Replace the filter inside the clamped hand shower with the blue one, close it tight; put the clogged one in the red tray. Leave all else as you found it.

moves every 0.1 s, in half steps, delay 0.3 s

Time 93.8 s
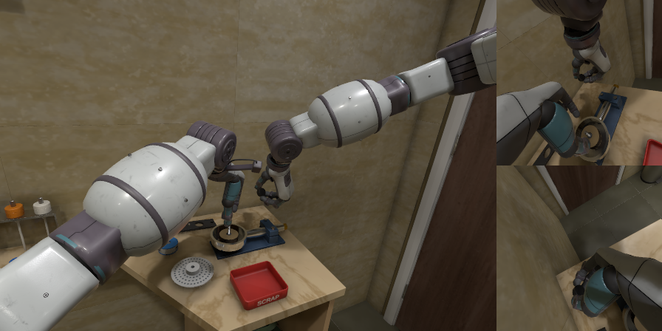C520 R517590442449558563564575484018t522539653i533577654m509578654e621486400 L492590405500600500484500401032t522478653i522406655m509445592e439562279

L500514500
L498528498
L496546496
L496558496
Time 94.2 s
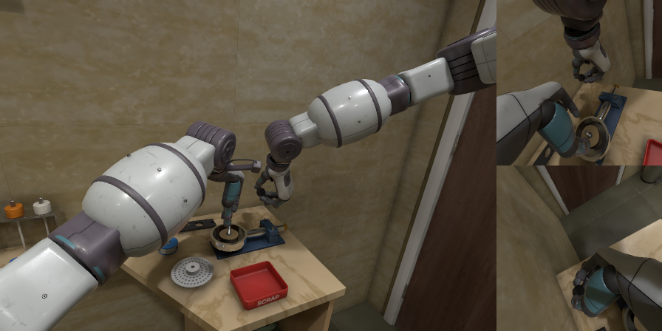C520 R517590442448558563564575484018t522539653i533577654m509578654e621486400 L492591405500600500484500401032t522478653i522406655m509445592e439563279

L498556498
L500544500
L500532500
L500526500
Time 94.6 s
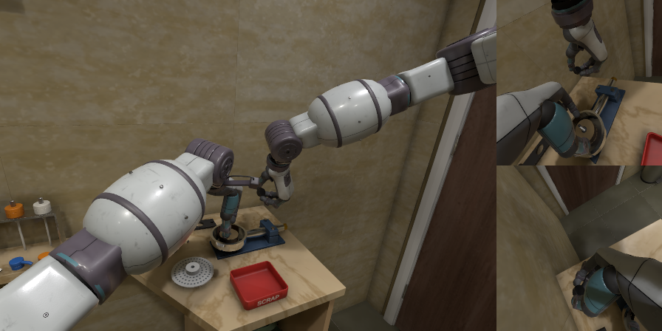C520 R517590442449558563564575484018t522539653i533577654m509578654e621486400 L491601404500600500484500401032t522478653i522406655m509445592e440565276

L500522498
Lt499503500i499498500
hold
Lt500504500
